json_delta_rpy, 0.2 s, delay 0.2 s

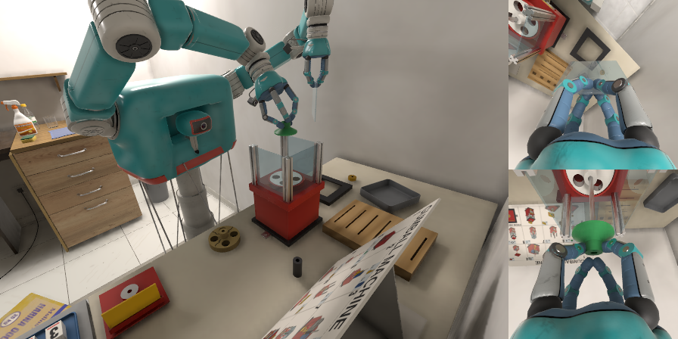R 466 22 329, 59 -9 -80, 69 56 45, 14, tips 0 -20 123, 22 0 124, 0 7 117, -8 0 117. L 430 256 385, 0 0 -100, -96 28 0, 2, tips 0 8 122, 8 0 122, 0 -7 122, -7 0 122. Base. Camera 760 -479 484, -57 69 -45, 79 61 -7

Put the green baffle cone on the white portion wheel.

{"right": {"position": {"x": 0.1, "y": -0.3, "z": -2.3}, "grip": 0.00}, "left": {"grip": 0.00}}
